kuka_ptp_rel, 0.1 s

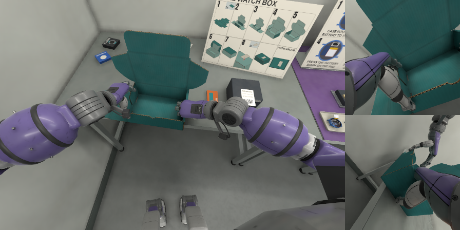R joints 26 47 -45 114 49 -32 -46, 403 -89 871, 51 8 -86, 15 97 18, 5, tips 19 36 124, 21 56 124, 4 57 124, -12 57 121. L joints 44 51 -58 124 13 -63 61, 435 126 929, 16 -10 -98, -97 16 -18, 96, tips 15 9 123, 21 -106 124, 4 -106 125, -13 -106 121. Torso joints 510. Base. Head -6 60. Camera 100 -6 1388, 50 -5 -87, -10 -99 0

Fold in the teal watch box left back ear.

R: PTP_REL {A1 0.13, A2 0.05, A3 -0.11, A4 -0.22, A5 0.30, A6 0.16, A7 -0.24}
R: GRIP(0.0)
